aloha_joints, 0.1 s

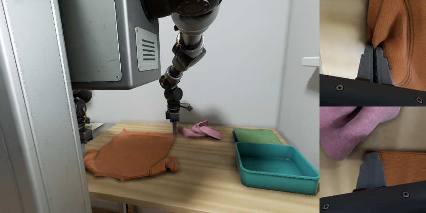R joints 76 -5 -129 41 -54 17 41, 611 -102 18, 0 0 -100, -97 -26 0, 0. L joints 69 32 -124 125 -59 -40 -7, 284 236 15, 0 0 -100, -7 -100 0, 3. Torso joints 845. Base. Camera -300 -298 388, 93 28 -24, 28 -96 -5
[1.197, 0.567, -2.169, 2.176, -1.036, -0.704, -0.129, 0.03, 1.334, -0.081, -2.247, 0.723, -0.936, 0.288, 0.721, 0.00, 0.845, 0.000, 0.000, 0.000]

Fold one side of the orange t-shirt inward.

[1.207, 0.580, -2.169, 2.195, -1.042, -0.702, -0.123, 0.05, 1.334, -0.081, -2.247, 0.724, -0.937, 0.287, 0.721, 0.00, 0.845, 0.000, 0.000, 0.000]
